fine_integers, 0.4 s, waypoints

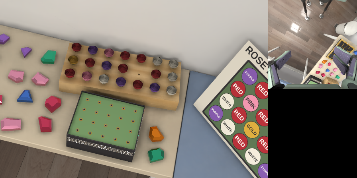R 494 -62 338, 0 0 -100, 0 100 0, 120. Base. Camera 799 -754 1261, 31 52 -79, 93 -35 13
49352,-6154,33785,9,31410,-16,11993,0,0,0

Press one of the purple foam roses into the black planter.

49356,-6170,33778,6,31412,-12,12000,1761,-2010,188
